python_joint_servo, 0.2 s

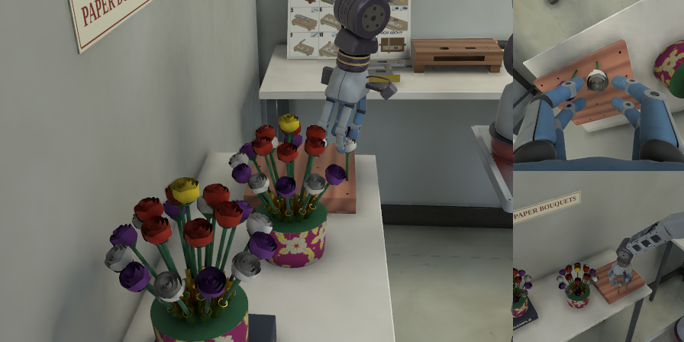R joints -21 13 129 -11 32 -38, 701 129 93, 14 -5 -99, 37 93 0, 40, tips 18 -28 147, 18 28 147, -18 28 146, -18 -28 146. Torso joints 370. Camera 705 1178 575, 14 -87 -47, -99 -13 -5
arm.servo_j([-0.367, 0.234, 2.256, -0.191, 0.551, -0.665])
arm.gripper.move(0.040)
arm.move_thumb(0.018, -0.028, 0.147)
arm.move_index(0.018, 0.028, 0.147)
arm.move_middle(-0.018, 0.028, 0.146)
arm.move_ring(-0.018, -0.028, 0.146)
torso.move(0.370)

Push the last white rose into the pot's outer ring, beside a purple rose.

arm.servo_j([-0.366, 0.237, 2.258, -0.190, 0.545, -0.666])
arm.move_index(0.018, 0.029, 0.148)
arm.move_middle(-0.018, 0.028, 0.147)
arm.move_ring(-0.018, -0.027, 0.147)
